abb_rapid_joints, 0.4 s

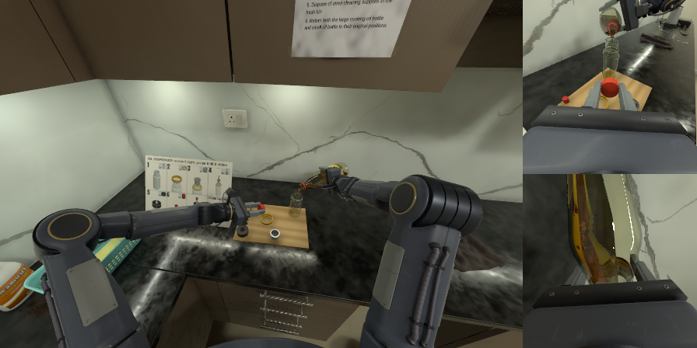R joints 3 36 -17 86 112 17 -51, 711 -325 175, 90 10 -43, 40 21 89, 74. L joints 29 52 46 102 52 18 56, 554 -16 138, 37 -87 -31, -92 -39 0, 31. Torso joints 509. Base. Camera 62 -4 678, 80 -3 -59, -4 -100 0
T_ROB_R: MoveAbsJ [2.6,35.9,-17.0,86.0,111.8,17.4,-51.1], vmax, fine, tool0;
T_ROB_R: g_MoveTo 73.9;
T_ROB_L: MoveAbsJ [28.7,51.6,45.5,102.1,51.9,17.7,55.8], vmax, fine, tool0;
T_ROB_L: g_MoveTo 31.2;
Set_torso [508.9];
Set_base [0.0,0.0,0.0];

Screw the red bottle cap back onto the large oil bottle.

T_ROB_R: MoveAbsJ [1.2,35.5,-18.5,86.4,114.6,17.4,-54.5], vmax, fine, tool0;
T_ROB_R: g_MoveTo 71.1;
T_ROB_L: g_MoveTo 25.2;
Set_base [0.0,0.1,0.0];
